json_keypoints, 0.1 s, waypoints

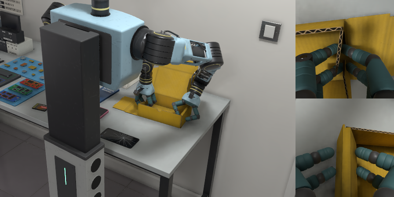R 377 -191 22, -66 6 -75, -17 96 23, 29, tips 19 -22 110, 19 22 109, -19 26 110, -19 -22 109. L 375 8 17, 0 -1 -100, -4 100 -1, 0, tips 18 -1 127, 19 -16 128, -19 -7 125, -19 8 125. Base. Camera -972 -871 986, 73 47 -50, 56 -83 5
{"right": {"points": [456.3, -198.6, 111.6, 381.4, -214.2, 16.0, 373.1, -167.7, 27.2], "thumb": [18.6, -22.4, 109.6], "index": [18.6, 22.4, 109.2], "middle": [-18.6, 25.8, 110.0], "ring": [-18.6, -22.2, 109.3]}, "left": {"points": [375.1, 8.7, 137.2, 374.7, 18.0, 17.1, 375.5, -2.0, 17.2], "thumb": [17.9, -1.4, 127.1], "index": [18.6, -15.7, 128.3], "middle": [-18.6, -6.6, 124.9], "ring": [-18.6, 8.2, 125.2]}, "base": [0.0, 0.0, 0.000]}

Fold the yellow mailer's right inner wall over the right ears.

{"right": {"points": [454.9, -191.1, 115.4, 377.7, -214.3, 24.2, 370.3, -174.7, 29.5], "thumb": [18.6, -16.3, 109.6], "index": [18.6, 17.4, 109.2], "middle": [-18.6, 24.8, 110.0], "ring": [-18.6, -17.2, 109.3]}, "left": {"points": [377.4, 8.7, 135.5, 375.3, 18.4, 15.5, 376.1, -1.6, 15.5], "thumb": [18.2, -7.7, 124.4], "index": [18.6, -5.1, 124.6], "middle": [-18.6, 0.1, 121.3], "ring": [-18.6, 0.4, 122.3]}, "base": [0.1, 0.5, -0.001]}
